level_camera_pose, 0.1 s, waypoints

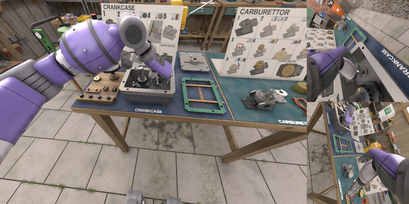R 413 111 109, 36 91 23, -54 0 84, 96, tips 15 -12 123, 21 106 124, 4 106 125, -13 107 122. L 20 296 339, -13 96 25, -98 -15 9, 6, tips 15 -32 124, 15 -61 126, 6 -44 65, -10 -39 61. Base. Camera 353, 0 77 63, 100 0 0
R603528277536591523446500584096t500500500i500500500m500500500r500500500 L505574335487596525402485509006t500500500i500500500m500500500r500500500 B500500500

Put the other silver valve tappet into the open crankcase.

R603527277536591523446500584096 L505574339488596525402485509000t501490497i502512497m500500501
